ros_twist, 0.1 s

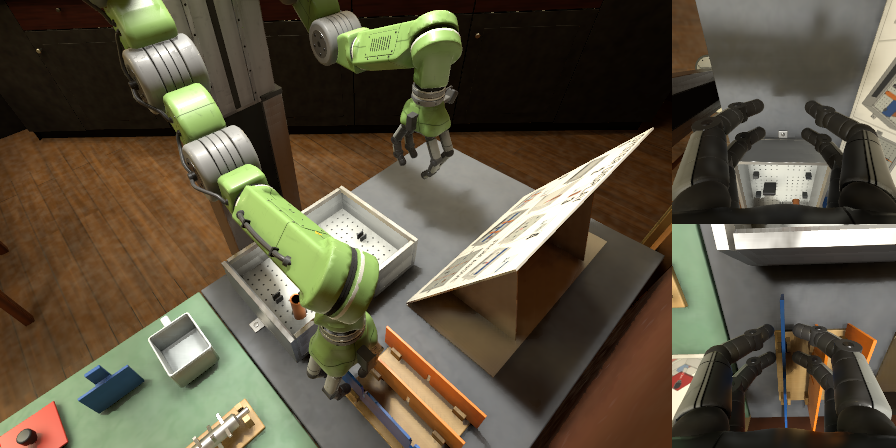R 610 -239 61, -1 0 -100, 0 100 0, 20, tips 18 -18 146, 18 18 146, -18 17 146, -18 -18 146. L 410 159 136, 0 0 -100, 100 0 0, 45, tips 18 31 146, 18 -30 146, -18 -30 146, -18 30 146. Base. Camera 801 -383 660, -54 42 -73, 66 75 -6

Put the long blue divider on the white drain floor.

right_twist: {linear: {x: -0.004, y: -0.002, z: -0.019}, angular: {x: 0.00, y: 0.00, z: 0.00}}
right_gripper: {position: 0.020}
right_thumb: {thumb_x: 0.000, thumb_y: 0.000, thumb_z: 0.000}
right_index: {index_x: 0.000, index_y: 0.000, index_z: 0.000}
right_middle: {middle_x: 0.000, middle_y: 0.000, middle_z: 0.000}
right_ring: {ring_x: 0.000, ring_y: 0.000, ring_z: 0.000}
left_twist: {linear: {x: 0.000, y: 0.000, z: 0.000}, angular: {x: 0.00, y: 0.00, z: 0.00}}
left_gripper: {position: 0.045}
left_thumb: {thumb_x: 0.000, thumb_y: 0.000, thumb_z: 0.000}
left_index: {index_x: 0.000, index_y: 0.000, index_z: 0.000}
left_middle: {middle_x: 0.000, middle_y: 0.000, middle_z: 0.000}
left_ring: {ring_x: 0.000, ring_y: 0.000, ring_z: 0.000}
cmd_vel: {linear: {x: 0.000, y: 0.000}, angular: {z: 0.00}}
